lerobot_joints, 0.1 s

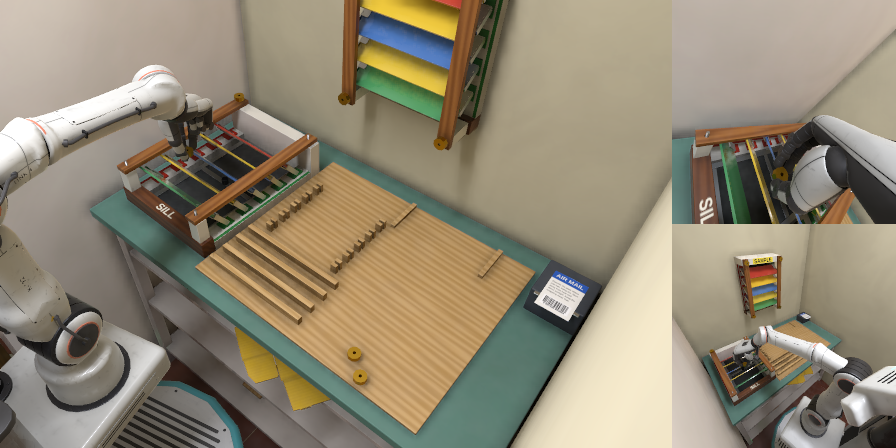R joints 3 -12 114 12 52 -55, 558 59 188, 5 1 -100, 90 43 5, 19, tips 23 48 176, 34 86 177, 9 89 178, -15 60 80, -31 59 73. Torso joints 347. Base. Camera -261 -710 1034, 64 28 -72, 42 -91 2
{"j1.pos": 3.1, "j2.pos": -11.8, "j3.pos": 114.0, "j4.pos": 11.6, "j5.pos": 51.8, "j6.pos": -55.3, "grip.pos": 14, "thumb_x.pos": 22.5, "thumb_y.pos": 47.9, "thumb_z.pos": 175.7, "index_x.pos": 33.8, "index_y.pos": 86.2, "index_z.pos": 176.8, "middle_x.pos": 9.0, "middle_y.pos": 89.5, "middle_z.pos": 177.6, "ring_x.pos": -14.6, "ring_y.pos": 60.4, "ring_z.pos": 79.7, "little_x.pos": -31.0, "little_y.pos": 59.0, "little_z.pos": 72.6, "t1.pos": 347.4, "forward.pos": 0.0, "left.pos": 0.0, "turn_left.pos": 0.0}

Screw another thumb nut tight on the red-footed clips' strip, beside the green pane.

{"j1.pos": -3.1, "j2.pos": -13.7, "j3.pos": 115.6, "j4.pos": 11.0, "j5.pos": 51.8, "j6.pos": -53.1, "grip.pos": 3, "thumb_x.pos": 22.5, "thumb_y.pos": 62.7, "thumb_z.pos": 170.9, "index_x.pos": 32.5, "index_y.pos": 81.3, "index_z.pos": 175.2, "middle_x.pos": 8.6, "middle_y.pos": 79.7, "middle_z.pos": 173.7, "ring_x.pos": -14.8, "ring_y.pos": 60.2, "ring_z.pos": 79.6, "little_x.pos": -30.0, "little_y.pos": 58.6, "little_z.pos": 73.1, "t1.pos": 347.4, "forward.pos": -0.1, "left.pos": -0.1, "turn_left.pos": 0.0}
